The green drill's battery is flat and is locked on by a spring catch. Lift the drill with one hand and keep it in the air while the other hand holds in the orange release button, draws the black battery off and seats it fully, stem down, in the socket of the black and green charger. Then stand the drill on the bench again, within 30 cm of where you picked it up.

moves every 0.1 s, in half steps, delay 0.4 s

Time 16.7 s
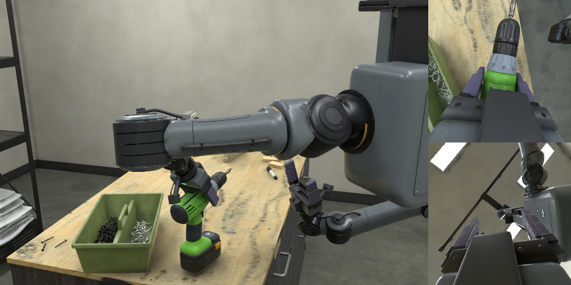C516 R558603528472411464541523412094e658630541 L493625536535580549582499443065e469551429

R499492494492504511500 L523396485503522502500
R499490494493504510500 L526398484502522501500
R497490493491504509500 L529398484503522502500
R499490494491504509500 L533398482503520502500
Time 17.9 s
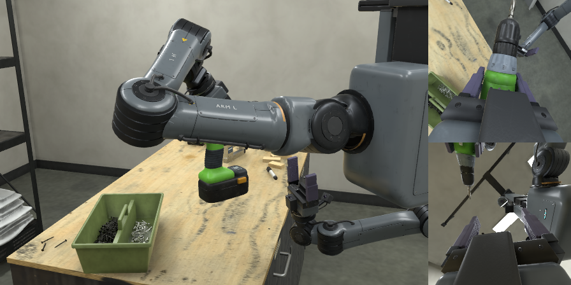C516 R558597524488402483529513405094e650635521 L513568524552580532553499415065e470538430

R501484496493506507500 L570422488503520502500
R502484494492506504500 L573428491503520502500
R500480493492506504500 L578434494502520501500
R502480494494506505500 L580440498502520501500
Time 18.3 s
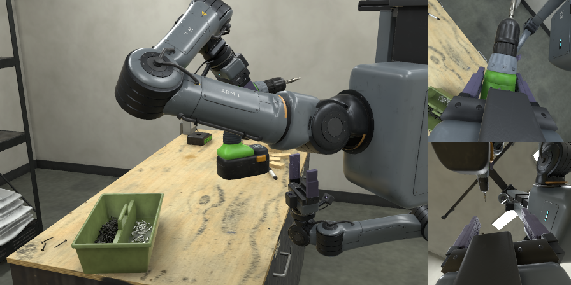C516 R559593522493401489524509403094e648635516 L526552520556579523540499408065e473526432

R502482494494506505500 L573450501503516502500
R502484494494506505500 L565458502503514502500
R501488496495504504500 L552468503502512501500
R500490497 L536474504502508501500
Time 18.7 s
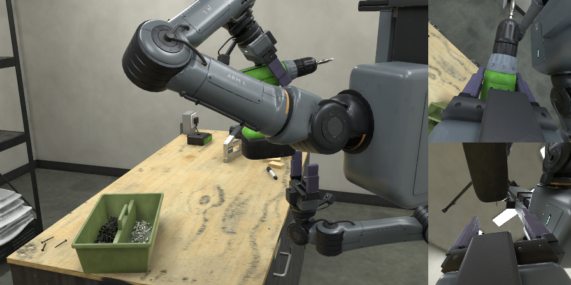C516 R559589520497400495519504402094e647636512 L544539518559579515526498403065e476515435

R500494500499502502500 L517482504
L503486502
R497502500500500500500 L496486502502500501500
hold
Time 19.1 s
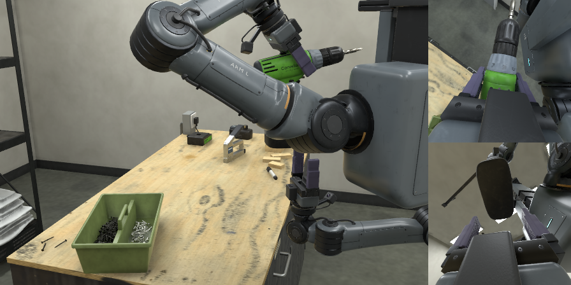C516 R560586519500400500516500401094e646636508 L558533519560580509516499401065e479508441

hold
R500498500
hold
L496490502
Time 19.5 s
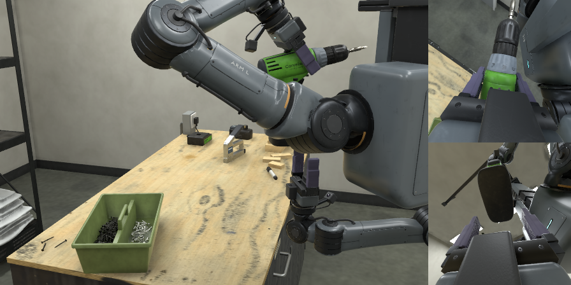C516 R560586519500400500515500401094e646636508 L559532519560579509515500401065e479507443

hold
hold
hold
R496488502
R495474504501500498500
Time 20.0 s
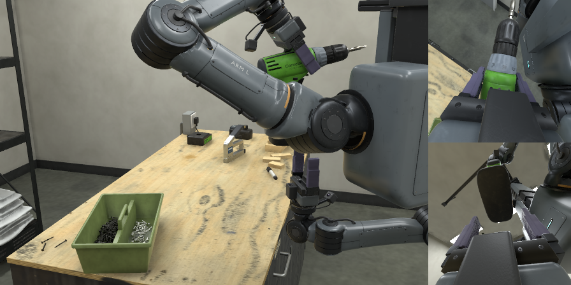C516 R560586519500400500515500401094e646636508 L559532519560579509515500401065e479507443

R496460502 L497490500500500503500
R499452502
R497448500
R497450500 L497492500499500502500
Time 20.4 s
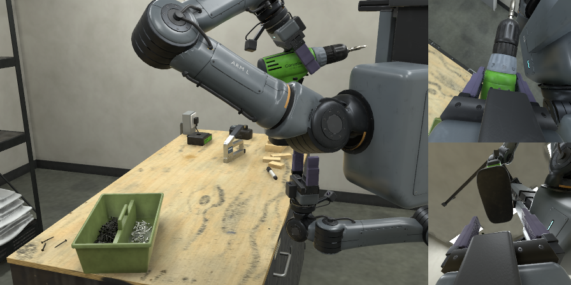C516 R559584519500400500515500401094e646635509 L559532519560579509515500401065e479507443

R500458500
R500468500
R500476500
R499482502
